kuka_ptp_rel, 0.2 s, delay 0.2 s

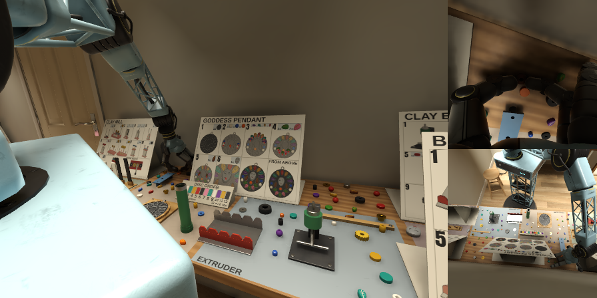R joints -65 72 -14 59 9 43 105, 565 746 787, 17 4 -98, 63 -77 7, 12, tips 0 -21 158, 30 111 168, 0 15 160, -30 112 167. Torso joints 564. Camera 153 -163 1141, 59 77 -26, 78 -62 -8

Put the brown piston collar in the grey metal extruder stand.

PTP_REL {A1 -0.05, A2 -2.98, A3 -0.09, A4 1.71, A5 -0.26, A6 1.16, A7 -0.86}
GRIP(0.0)
